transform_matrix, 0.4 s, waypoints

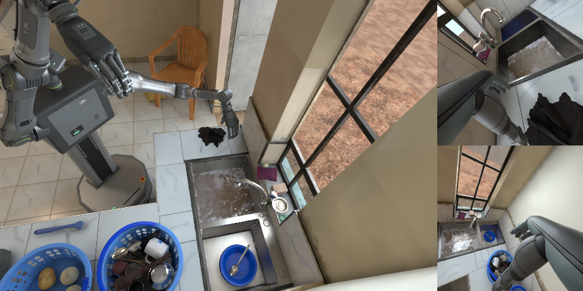R 592 -19 1659, 0 0 -100, 100 0 0, 114, tips 18 -13 147, 25 124 148, 5 125 149, -15 125 145, -33 123 122. L 703 579 922, -8 9 -99, -86 49 11, 110, tips 18 8 148, 25 -120 149, 5 -119 149, -15 -121 145, -33 -117 126. Camera 1111 -315 2103, -26 52 -81, 83 55 8
right matrix: 0.000 1.000 -0.002 0.592 1.000 0.000 -0.003 -0.019 -0.003 -0.002 -1.000 1.659; gripper: 0.114; thumb: 0.018 -0.013 0.147; index: 0.025 0.124 0.148; middle: 0.005 0.125 0.149; ring: -0.015 0.125 0.145; little: -0.033 0.123 0.122
left matrix: -0.500 -0.862 -0.083 0.703 -0.865 0.493 0.086 0.579 -0.033 0.115 -0.993 0.922; gripper: 0.110; thumb: 0.018 0.008 0.148; index: 0.025 -0.120 0.149; middle: 0.005 -0.119 0.149; ring: -0.015 -0.121 0.145; little: -0.033 -0.117 0.126

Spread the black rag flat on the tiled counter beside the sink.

right matrix: 0.000 1.000 -0.002 0.593 1.000 0.000 -0.002 -0.019 -0.002 -0.002 -1.000 1.659
left matrix: -0.578 -0.810 -0.096 0.681 -0.815 0.568 0.113 0.572 -0.037 0.144 -0.989 0.915; ring: -0.015 -0.121 0.144; little: -0.033 -0.119 0.124
